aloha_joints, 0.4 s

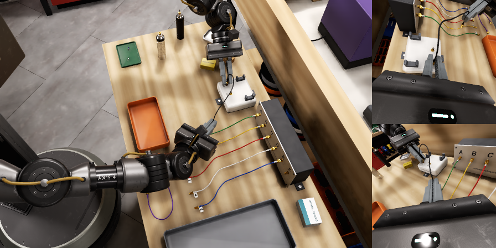R joints 63 -16 -76 23 -26 25 -138, 648 241 879, 19 92 -34, 98 -21 0, 1. L joints 76 54 -114 58 -9 47 -117, 640 426 859, 39 -71 -59, -88 -48 0, 8. Torso joints 743. Camera 770 -270 1758, -19 47 -86, 94 35 -1
[1.328, 0.946, -1.983, 1.017, -0.150, 0.826, -2.043, 0.07, 1.100, -0.287, -1.328, 0.406, -0.457, 0.443, -2.408, 0.01, 0.743]

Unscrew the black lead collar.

[1.278, 1.066, -1.896, 1.307, -0.088, 0.390, -1.856, 0.00, 1.106, -0.305, -1.344, 0.362, -0.450, 0.473, -2.402, 0.00, 0.743]
